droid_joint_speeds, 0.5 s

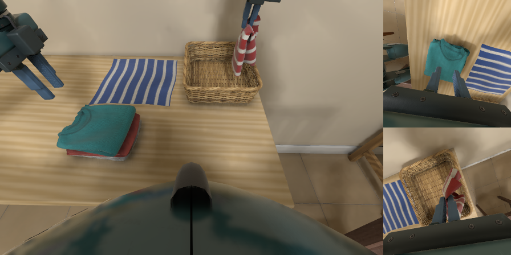R joints 104 20 -91 56 -91 89 -134, 642 -156 213, 27 -1 -96, -16 -99 -4, 6. L joints 97 67 -78 110 -75 101 -47, 402 293 182, -1 -14 -99, 100 -4 -1, 28. Torso joints 305. Base. Head 0 52. Camera 105 0 426, 62 0 -79, 0 -100 0

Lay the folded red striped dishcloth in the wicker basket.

[-0.13, -0.01, -0.09, 0.08, -0.12, -0.13, 0.10, 0.95, 0.00, 0.00, 0.00, 0.00, 0.00, 0.00, 0.00, 0.75, 0.000, 0.000, 0.000, 0.000, 0.00, 0.00]
